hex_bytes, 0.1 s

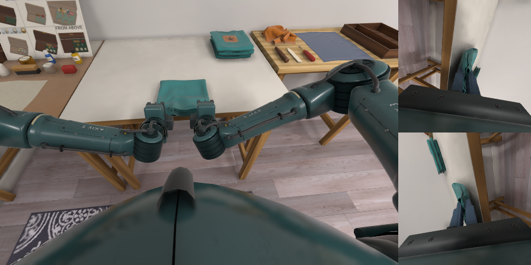R 15 385 408, -4 37 93, 1 93 -37, 7. L -123 386 401, -4 37 93, -1 -93 37, 8. Base. Head -6 52. Camera 1213, 0 78 62, 100 0 0

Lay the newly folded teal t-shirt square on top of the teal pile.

7FD7A27DD7868027FEF6A7FF8647E5879800805EDA800800800800800
